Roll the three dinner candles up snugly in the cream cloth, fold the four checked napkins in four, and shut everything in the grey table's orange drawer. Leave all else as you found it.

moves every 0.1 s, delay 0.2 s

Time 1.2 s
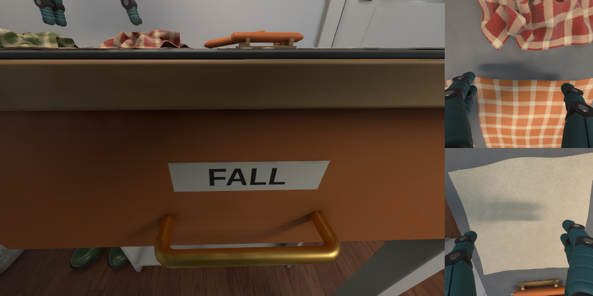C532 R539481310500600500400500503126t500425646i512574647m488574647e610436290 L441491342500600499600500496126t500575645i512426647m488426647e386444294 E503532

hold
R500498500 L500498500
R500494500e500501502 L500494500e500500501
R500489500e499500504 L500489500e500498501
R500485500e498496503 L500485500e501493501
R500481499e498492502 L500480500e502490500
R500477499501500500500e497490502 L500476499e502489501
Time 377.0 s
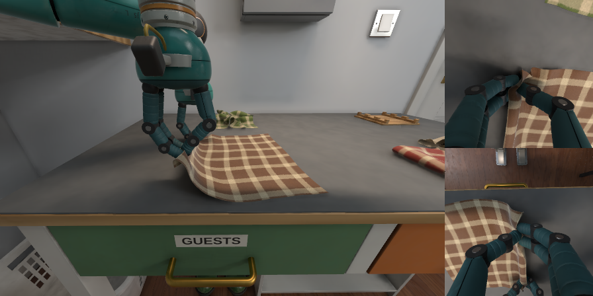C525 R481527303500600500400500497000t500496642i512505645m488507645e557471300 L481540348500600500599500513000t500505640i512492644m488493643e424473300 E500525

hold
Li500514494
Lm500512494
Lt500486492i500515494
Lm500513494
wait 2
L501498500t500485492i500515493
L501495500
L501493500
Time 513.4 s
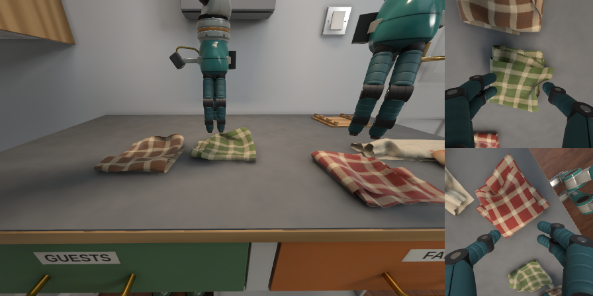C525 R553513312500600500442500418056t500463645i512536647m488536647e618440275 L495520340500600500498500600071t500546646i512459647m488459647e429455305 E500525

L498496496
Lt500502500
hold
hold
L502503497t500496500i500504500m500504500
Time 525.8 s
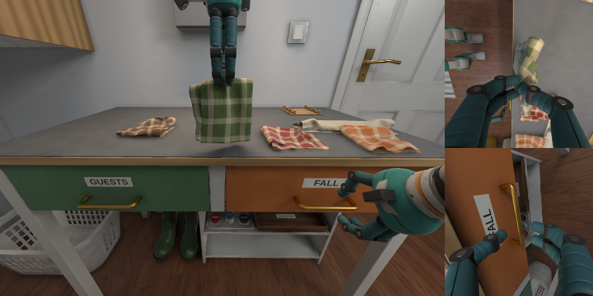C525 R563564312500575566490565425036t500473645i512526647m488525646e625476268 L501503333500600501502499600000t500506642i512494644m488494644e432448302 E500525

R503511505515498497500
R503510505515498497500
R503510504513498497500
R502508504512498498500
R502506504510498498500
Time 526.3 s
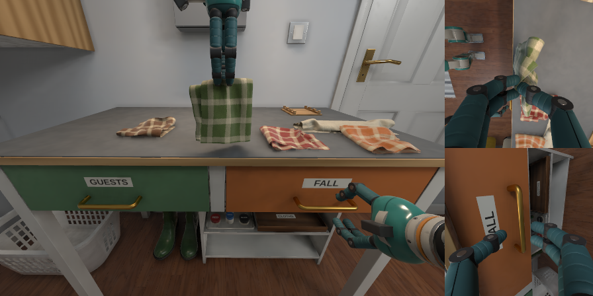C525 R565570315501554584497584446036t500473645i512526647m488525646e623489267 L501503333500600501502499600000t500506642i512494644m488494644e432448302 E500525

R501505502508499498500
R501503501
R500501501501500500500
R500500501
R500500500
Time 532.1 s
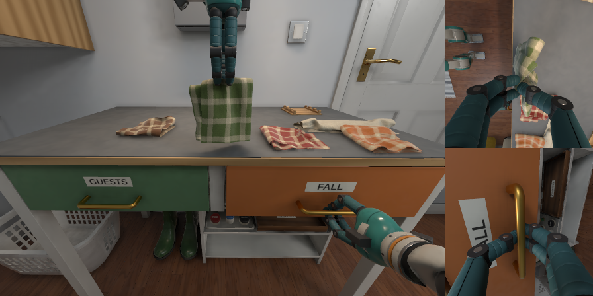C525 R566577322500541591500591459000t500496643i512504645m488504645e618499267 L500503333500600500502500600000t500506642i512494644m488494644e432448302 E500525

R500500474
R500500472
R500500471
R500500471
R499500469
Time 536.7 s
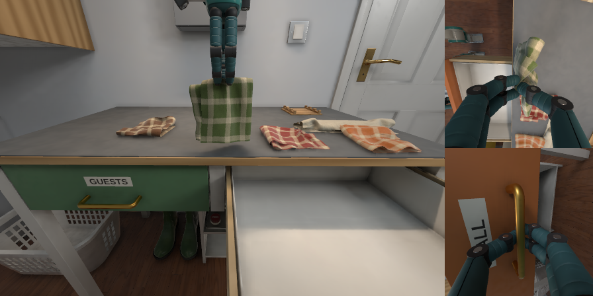C525 R565577253500541591500591459000t500496643i512503645m488503644e626516225 L501503334500600500502500600000t500506642i512494644m488494644e432448302 E500525

R501501482e501500487
R501501483e501499487
Re501499492
hold
hold
R501500486
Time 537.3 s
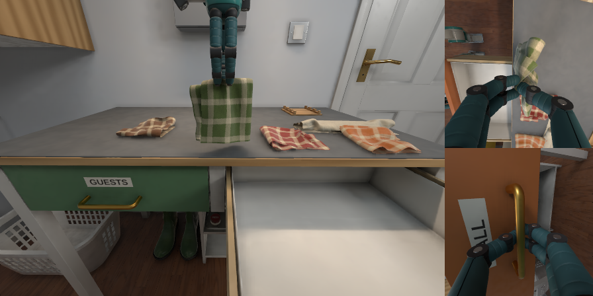C525 R565577251500541591500591459000t500496643i512503645m488503644e626516223 L501503333500600501502499600000t500506642i512494644m488494644e432448302 E500525

R501501482
R501501483
hold
hold
hold
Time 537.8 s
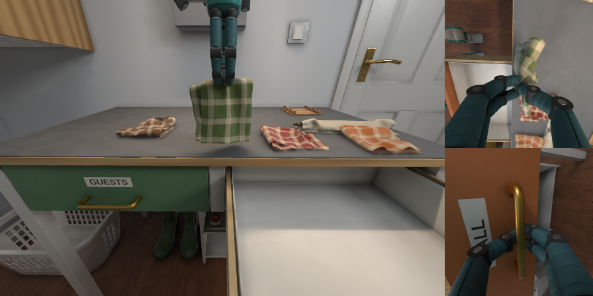C525 R565577248500541591500591459000t500496643i512503645m488503644e626517221 L500503333500600500502500600000t500506642i512494644m488494644e432448302 E500525

hold
hold
hold
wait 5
R501500495t500510495i500492496m500493497
R500500499t500499500i500499500m500499500
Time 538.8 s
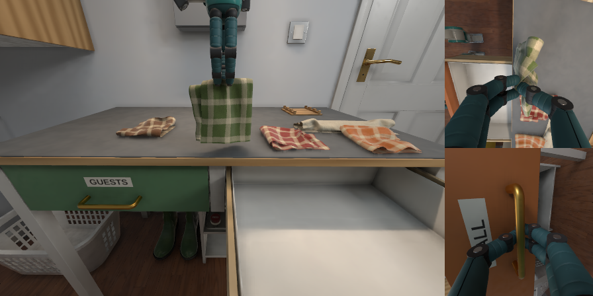C525 R565577248500541591500591459000t500496643i512503645m488503644e626517221 L501503333500600500502500600000t500506642i512494644m488494644e432448302 E500525

R500500500t500498500i500501500m500501500
Rt500497500i500503500m500503500
Rt500497500i500504500m500504500
Rt500491501i500511500m500510500
Rt500482502i500519501m500518501
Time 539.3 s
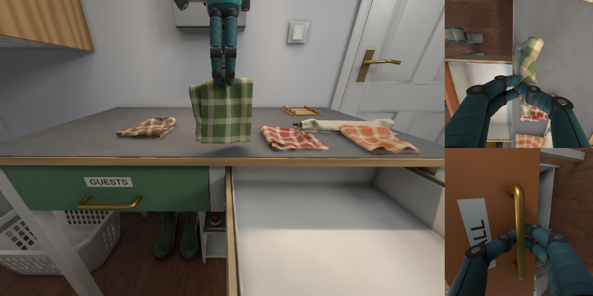C525 R565577249500542591500591458000t500493643i512505645m488505645e626516222 L500503333500600501502499600000t500506642i512494644m488494644e432448302 E500525

Rt500484502i500517501m500517502
Rt500489501m500512501
hold
R500499499t500496500i500502500m500503500
R500497492 L504500497
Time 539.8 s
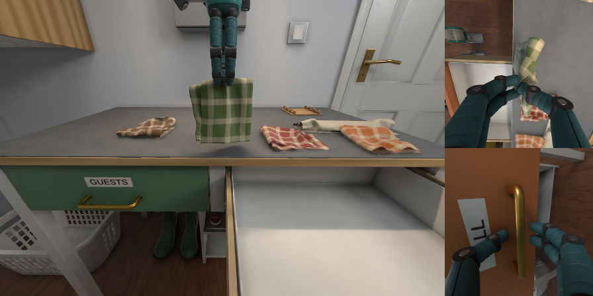C525 R565577248500542591500591458031t500476645i512524646m488524646e626516221 L501503333500600501502499600000t500506642i512494644m488494644e432448302 E500525

R500495485e502499487 L508500494
R499493482e503497481 L511500492
R500491483t500496500i500505500m500505500e504495483 L512500490
R503490488499500501500 L514499489500499500500
R506489494499500503500 L515501488
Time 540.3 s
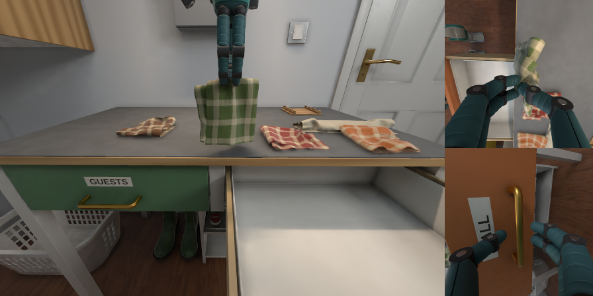C525 R565574242500542591500591458036t500472645i512526646m488526646e626515216 L504503331500600501502499600000t500506642i512494644m488494644e434448302 E500525

R509489496499500506500 L516500488
R512488496498500508500 L516500488
R514487496497500509500 L516500488
R516486496497499511500 L516501488499499500500
R518486497496499513500 L516501488
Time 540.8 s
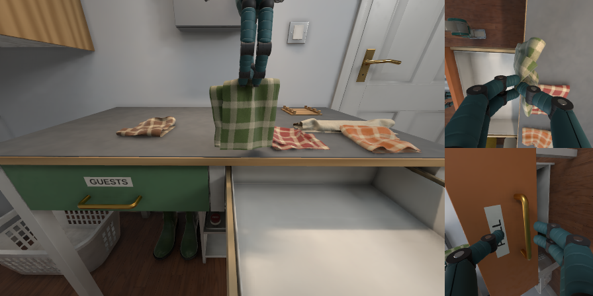C525 R569568239496545589491589455045t500469645i512530646m488531646e631508215 L512503324500600501502499600000t500506642i512494644m488494644e440447302 E500525

R518486497496500513500 L516500489
R518486498496500513500 L515500490
R517486498495500514500 L513500492
R515486498495500513500 L511500493
R512487499495499512500 L509501495
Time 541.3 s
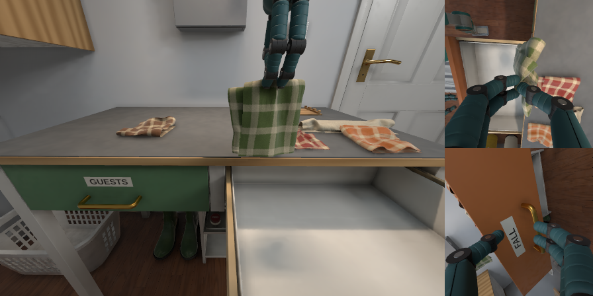C525 R579561237484549586471581448045t500469645i512530646m488531646e639489219 L521503318500600500501500600000t500506642i512494644m488494644e447447302 E500525

R511486501495499512500 L509502496
R510485503495500511500 L508502498
R508485506494500511500 L507504499
R508485510492500512500 L506506498
R509485513492499513500 L506507498
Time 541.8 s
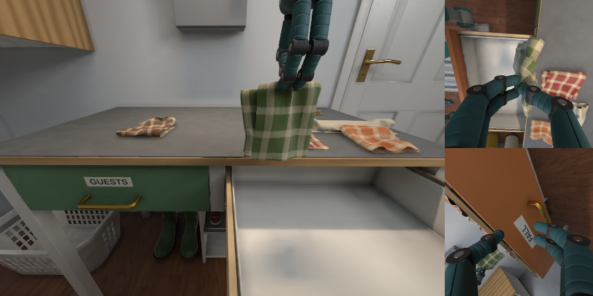C525 R585553237473553580455566441045t500469645i512530646m488531646e641468222 L526504316500600500501500600000t500506642i512494644m488494644e452447302 E500525

R508484515492499513500 L506508498
R508485516492500512500 L506510498
R507485517492500511500 L506511499
R507486519492500510500 L505511499
R507487520492500509500e487469495 L504511499
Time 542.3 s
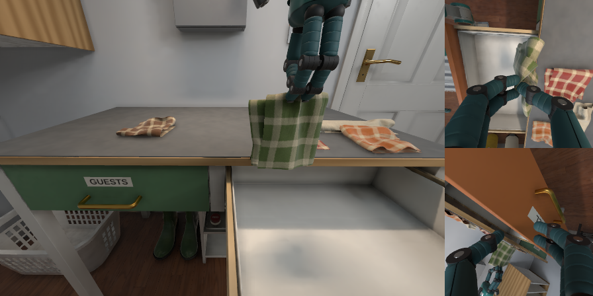C525 R589546244461557572443547432045t500469645i512530646m488531646e637445225 L529508315500600500501500600000t500506642i512494644m488494644e455449302 E500525

R507488520493501507500 L504512499
R507490520494501506500 L503512499
R507491521495502505500 L502512500
R507492523495503503500 L502511500
R506493527495504502500 L501511500
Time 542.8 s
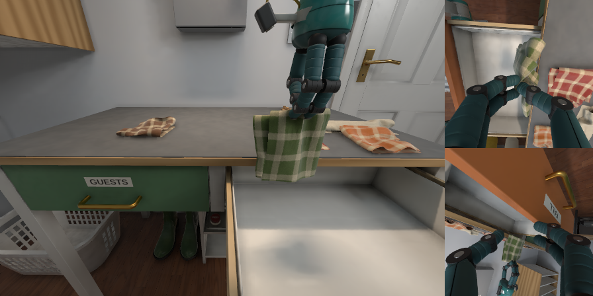C525 R593539254452560564437528427045t500469645i512530646m488531646e630430223 L531514314500600500501500600000t500506642i512494644m488494644e457452302 E500525

R506493530495506502500 L500512500
R506494532494508501500 L500513500
R506494533493509500500 L500514500
R506494535493510500500e496494495 L500514500
R506494537493510499500e498497495 L500515500
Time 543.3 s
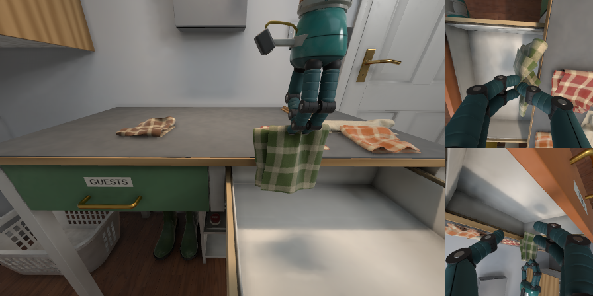C525 R597535271456565562428517432045t500469645i512530646m488531646e626423223 L531521314500600500501500600000t500506642i512494644m488494644e458456302 E500525

R506495537492511499500e500500497 L500516500
R506495536492511499500 L500516500
R505494536492511499500 L500516500
R505494534492511499500 L500516500
R504494528492509499500e498499514 L500514500
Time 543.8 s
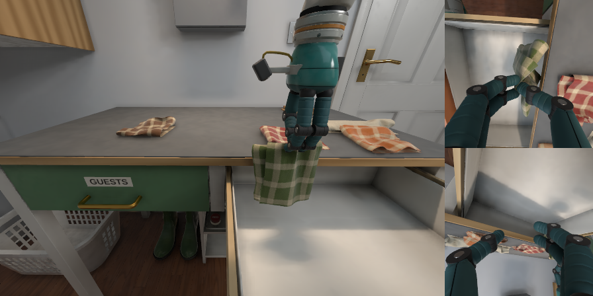C525 R600533291469575559417509445045t500469645i512530646m488531646e625422221 L531530314500600500501500600000t500506642i512494644m488494644e458461302 E500525

R501495522494507499500e491490523 L500511500
R501495520494507499500e488488526 L499510501
R500493524492508499500e485488528 L500512501
R498492527490509499500 L500513500
R495491529489509499500 L500514499
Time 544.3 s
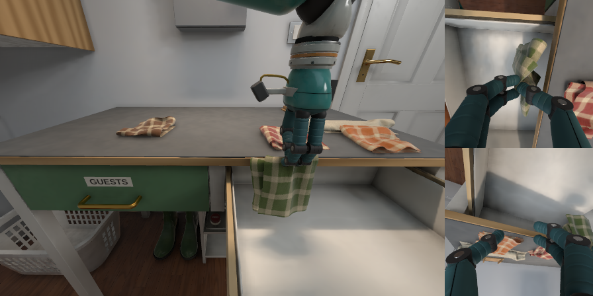C525 R602530305479583552409503459045t500469645i512530646m488531646e624421230 L531537315500600500501500600000t500506642i512494644m488494644e459465302 E500525

R492489530488509498500 L500512500
R491489529487509498500e493504524 L500511500
R490488529487510498500e497511524 L500510500
R491487528487510497500e494511526 L500508500
R490488527487509497500e487509531 L500506500
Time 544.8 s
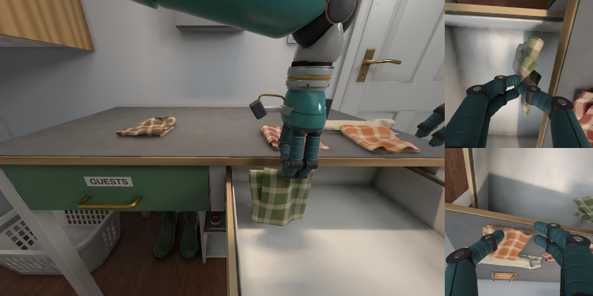C525 R600525320490593534403499475045t500469645i512530646m488531646e617419244 L531543314500600500501500600000t500506642i512494644m488494644e459469302 E500525

R489488526487509498500e482507533
R489490524487508499500e479508533
R489491521489507499500e479509530
R491493518490506499500e482511525
R493493516492505499500e488513520
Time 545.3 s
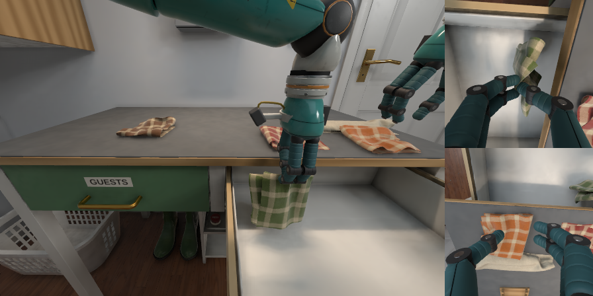C525 R596519333498599511400499493045t500469645i512530646m488531646e609424261 L531546314500600500501500600000t500506642i512494644m488494644e459470302 E500525

R495495512494504499500e493513515
Re497507508
R500500501499501500500
hold
R500500500
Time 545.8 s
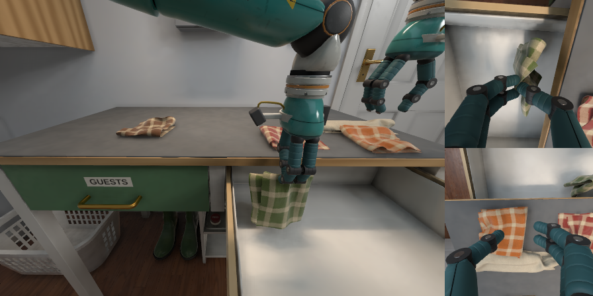C525 R593516338500600500400500500045t500469645i512530646m488531646e603429270 L531546314500600500501500600000t500506642i512494644m488494644e459470302 E500525

E498502
E482513
E457531
E435547
E432549
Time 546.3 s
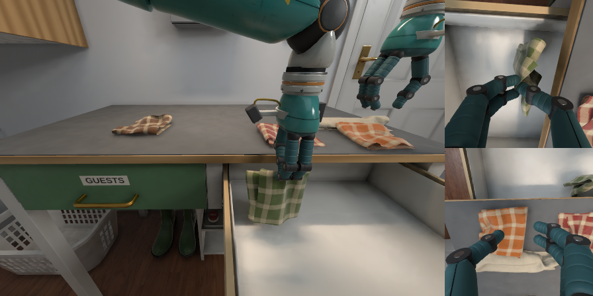C526 R592515340500600500400500499045t500469645i512530646m488531646e603429272 L530545315500600500499500600000t500506642i512494644m488494644e458470301 E498527

E450536
hold
hold
hold
hold
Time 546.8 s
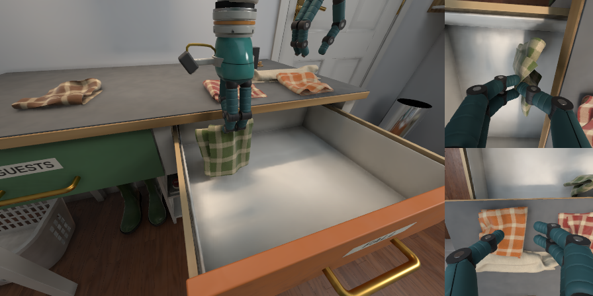C538 R558512362500600500405500469045t500469645i512530646m488531646e589425301 L507542320500600500469500595000t500506642i512494644m488494644e443466285 E482538

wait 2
L499503501
L498505501
L497507501
L497508501
L498509501
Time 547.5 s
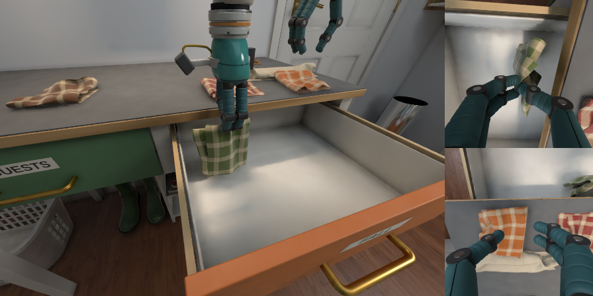C539 R557511363500600500405500467045t500469645i512530646m488531646e588425302 L505543320500600500468500595000t500506642i512494644m488494644e442467284 E482538

L499508500
L500507498
L502507495
L503508491
L504508488
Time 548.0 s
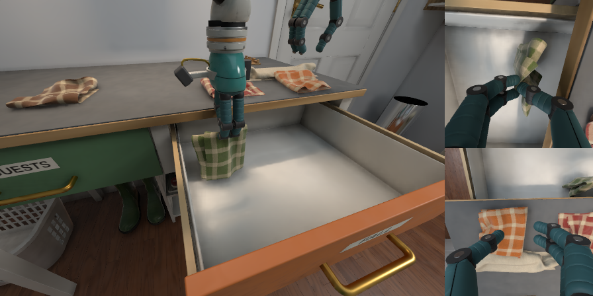C539 R557511363500600500405500467045t500469645i512530646m488531646e588425302 L504547320500600500468500595000t500506642i512494644m488494644e442469284 E482538

L504508487
L505508486
L505510486
L505512485
L505513484
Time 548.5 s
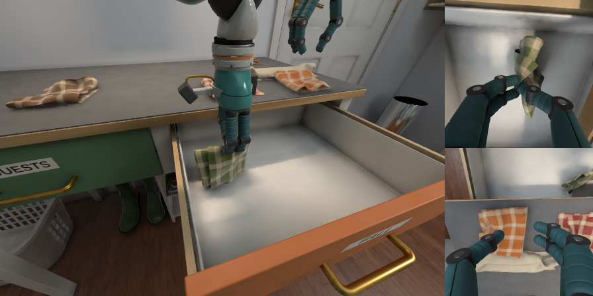C539 R557511363500600500405500467045t500469645i512530646m488531646e588425302 L507552313500600500468500595000t500506642i512494644m488494644e441471284 E482538

L505513485
L505513487
L504513488
L503513489
L503512490
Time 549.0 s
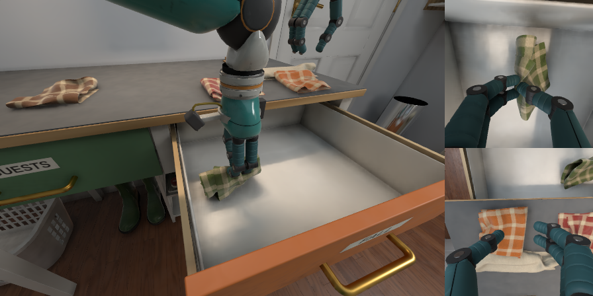C539 R557511363500600500405500467045t500469645i512530646m488531646e588425302 L510559305500600500468500595000t500506642i512494644m488494644e442475283 E482538

L503511491
L503512491
L503512491
L503512492
L502511493
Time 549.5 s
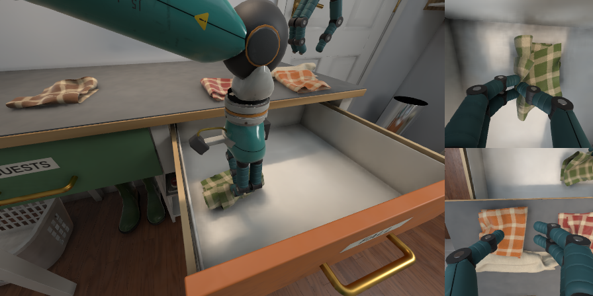C539 R557511363500600500405500467045t500469645i512530646m488531646e588425302 L511566300500600500468500595000t500506642i512494644m488494644e444479283 E482538

L502511492
L502510493
L503509494
L502508494
L501508494
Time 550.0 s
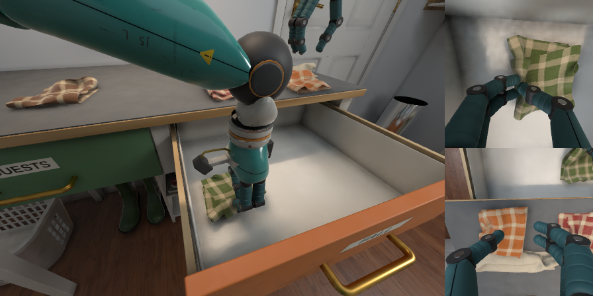C539 R557511363500600500405500467045t500469645i512530646m488531646e588425302 L513571296500600500468500595000t500506642i512494644m488494644e445483282 E482538

L501507495
L502506496
L502504496
L501503497e502499501
hold
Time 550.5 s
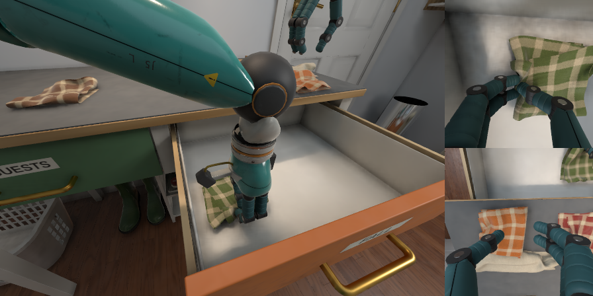C539 R557511363500600500405500467045t500469645i512530646m488531646e588425302 L514575293500600500468500595000t500506642i512494644m488494644e446486281 E482538

hold
L500500500
hold
L500501500
L500503499
L501504498
L501504498
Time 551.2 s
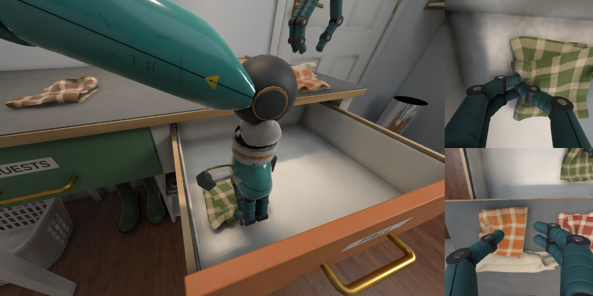C539 R557511363500600500405500467045t500469645i512530646m488531646e588425302 L514575293500600500468500595000t500506642i512494644m488494644e447486281 E482538

L500504499
hold
hold
hold
L501500496t500486493i500512495m500512495
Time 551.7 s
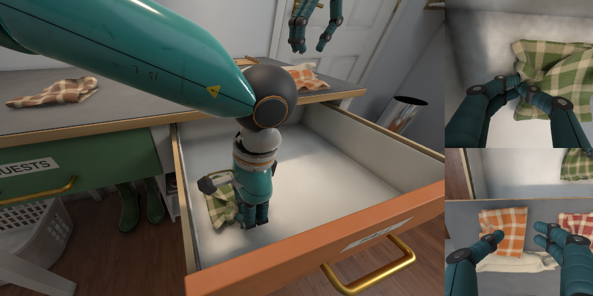C539 R557511363500600500405500467045t500469645i512530646m488531646e588425302 L514577292500600500468500595000t500506642i512494644m488494644e447487281 E482538

L502499493t500496498i500504498m500503498
L502500493t500508502i500494501m500493501
L502501496t500511503i500491502m500490502
L501501498t500515504i500487502m500486503
L501500498t500508503i500492502m500492502
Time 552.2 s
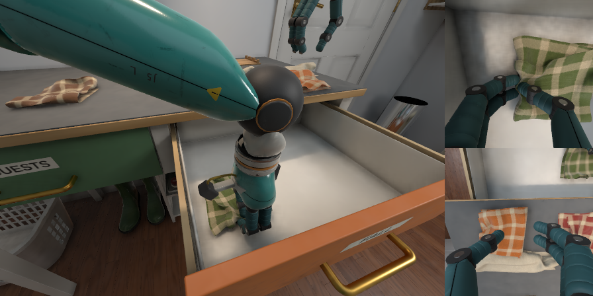C539 R557511363500600500405500467045t500469645i512530646m488531646e588425302 L515577290500600500468500595001t500509643i512491645m488491644e447487281 E482538

L501500498t500506501i500494501m500494501
L501501498t500504500i500496500m500496500
L501501498t500505500i500496500m500496500
L501500498t500505500
L501500498t500506500i500496500m500497500
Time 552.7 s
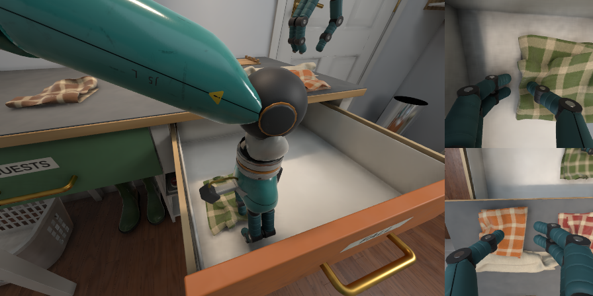C539 R557511363500600500405500467045t500469645i512530646m488531646e588425302 L515577289500600500468500595025t500521646i512480647m488479647e448487281 E482538

L500500498t500505500
L500500498
hold
Lt500499500
Lt500498500
